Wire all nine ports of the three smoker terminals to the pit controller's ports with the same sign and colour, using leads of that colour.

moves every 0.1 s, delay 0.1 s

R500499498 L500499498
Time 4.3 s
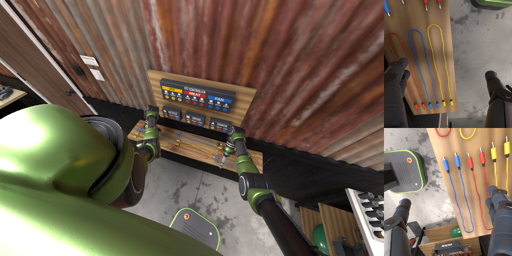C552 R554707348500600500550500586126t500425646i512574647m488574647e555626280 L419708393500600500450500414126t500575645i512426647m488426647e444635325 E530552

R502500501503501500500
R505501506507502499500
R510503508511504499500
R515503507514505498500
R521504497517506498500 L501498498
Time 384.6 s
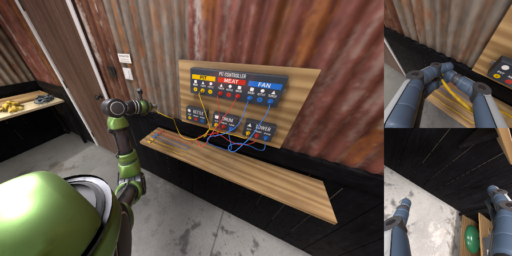C534 R590691277561547564566426491126t500425646i512574647m488574647e521644167 L443571414508542590600497493000t500499641i512500643m488499643e431627332 E527534

L563472488496524502500
L564472489496524502500
L563473490496523502500
L563474494497522502500
L560477504498520501500
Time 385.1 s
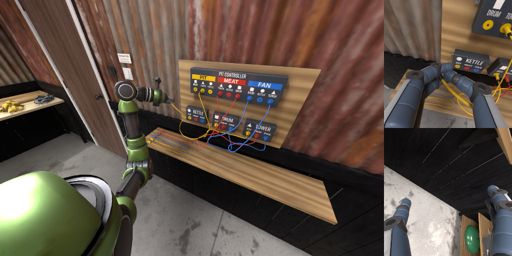C534 R590691277561547564566426491126t500425646i512574647m488574647e521644167 L468561410533548581593498463000t500499641i512500643m488499643e438617341 E527534

L556480516499517500500
L549485528499513498500
L542489534500509497500
L533492533501506497500
L524494527501504498500
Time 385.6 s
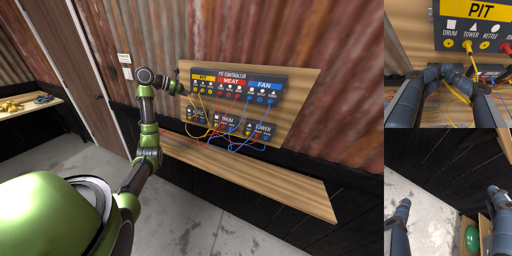C534 R590691276561547564566426491126t500425646i512574647m488574647e521644167 L491555419550549571583496444000t500499641i512500643m488499643e448605349 E527534

L514496516
hold
hold
hold
hold
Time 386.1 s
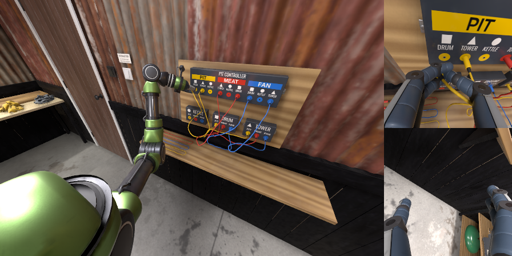C534 R590691276561547564566426491126t500425646i512574647m488574647e521644167 L496554425553548570581496442000t500499641i512500643m488499643e452601351 E527534

hold
hold
hold
hold
hold
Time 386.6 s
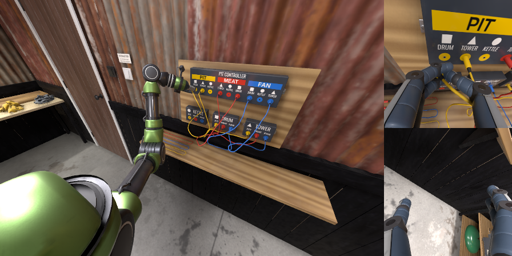C534 R590691276561547564566426491126t500425646i512574647m488574647e521644167 L496554425553548570581496442000t500499641i512500643m488499643e452601351 E527534

hold
hold
hold
hold
hold
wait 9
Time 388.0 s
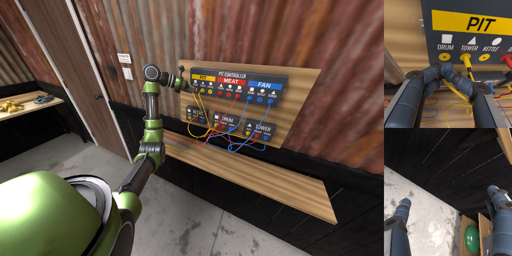C534 R590691276561547564566426491126t500425646i512574647m488574647e521644167 L496554425553548570581496442000t500499641i512500643m488500643e452601351 E527534

hold
hold
hold
hold
hold
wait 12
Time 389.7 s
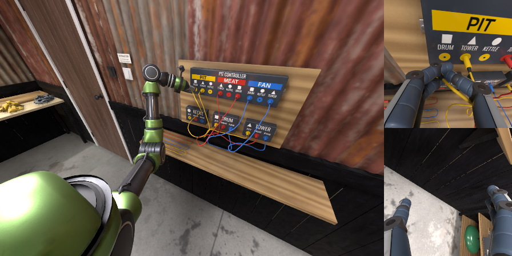C534 R590691276561547564566426491126t500425646i512574647m488574647e521644167 L496554425553548570581496442000t500499641i512500643m488500643e452601351 E527534

hold
hold
Lt500480487
hold
Lm500514492
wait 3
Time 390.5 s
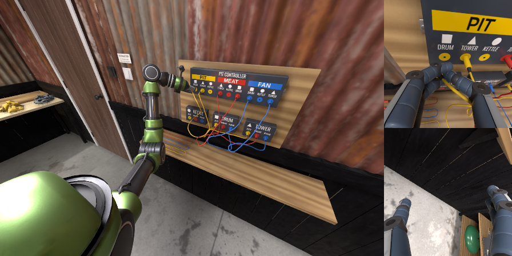C534 R590691276561547564566426491126t500425646i512574647m488574647e521644167 L496554425553548570581496442000t500499641i512500643m488500643e452601351 E527534

hold
hold
hold
hold
hold
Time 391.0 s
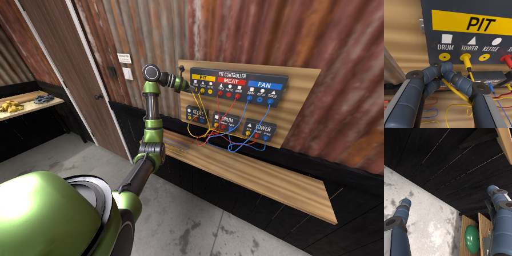C534 R590691276561547564566426491126t500425646i512574647m488574647e521644167 L496554425553548570581496442000t500498641i512500643m488500643e452601351 E527534

hold
hold
hold
hold
hold
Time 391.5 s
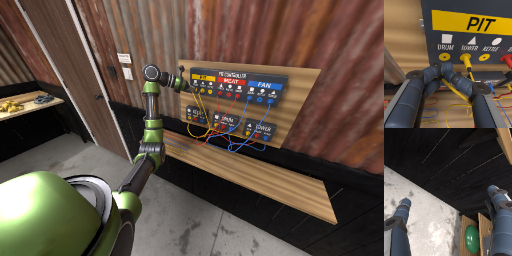C534 R590691276561547564566426491126t500425646i512574647m488574647e521644167 L496554425553548570581496442000t500498641i512500643m488500643e452601351 E527534

hold
hold
hold
hold
hold
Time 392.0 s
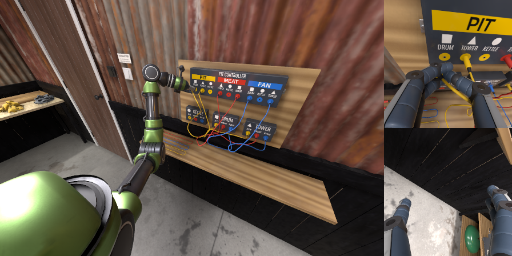C534 R590691276561547564566426491126t500425646i512574647m488574647e521644167 L496554425553548570581496442000t500498641i512500643m488500643e452601351 E527534

hold
hold
L499500498
L493504495499496501500
L485509491499491502500
L475515486498485503500
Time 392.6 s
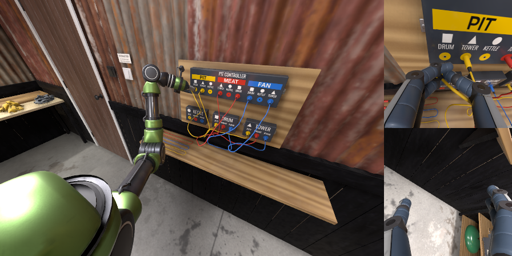C534 R590691276561547564566426491126t500425646i512574647m488574647e521644167 L494555425551549571582496444000t500498641i512500643m488500643e451603350 E527534

L468519483497481504500
L464522481496479505500
L462523480496478505500
L462524480496478506500
L463525481496478505500
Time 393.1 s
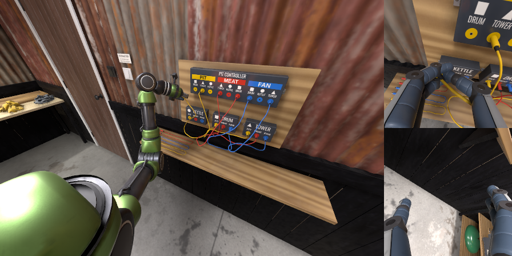C534 R590691276561547564566426491126t500425646i512574647m488574647e521644167 L480564418526554580595499469000t500498641i512500643m488500643e449614345 E527534

L466528483496478506500
L469532486496477505500
L474538489496477506500
L478543493496477506500
L483549496496478506500
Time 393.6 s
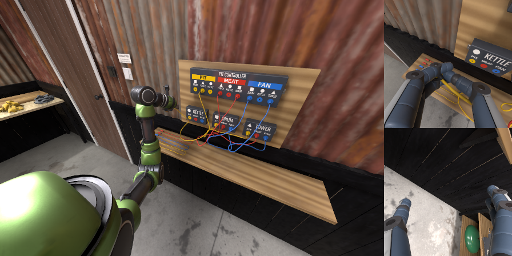C534 R590691276561547564566426491126t500425646i512574647m488574647e521644167 L465578412495560580600506502000t500498641i512500643m488500643e452625337 E527534

L486552499496478505500
L488555500496478505500
L488555500496477506500
L488556500496477506500
L489556501497477506500
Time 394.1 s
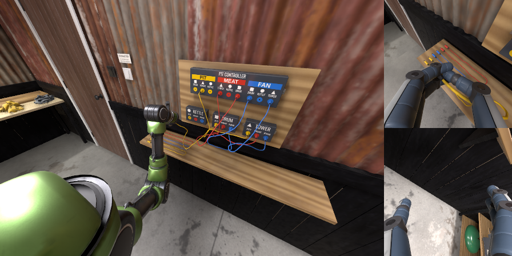C534 R590691277561547564566426491126t500425646i512574647m488574647e521644167 L458599412468563571594514531000t500498641i512500643m488500643e457637326 E527534

L493556501497478506500
L500557501497478506500
L516554499497480505500
L533549497497483504500
L549539496498487503500
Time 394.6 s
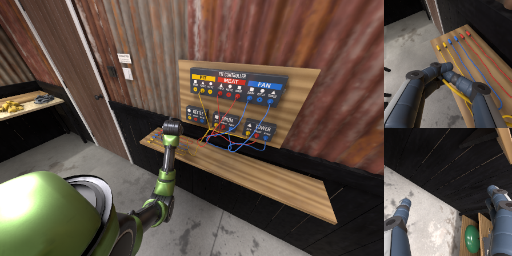C534 R590691277561547564566426491126t500425646i512574647m488574647e521644167 L458626413440563550576525560000t500498641i512500643m488500643e465646312 E527534

L558532495499490502500
L562526495499493502500
L564523494499495501500
L564522494499495501500
L564521495500495501500
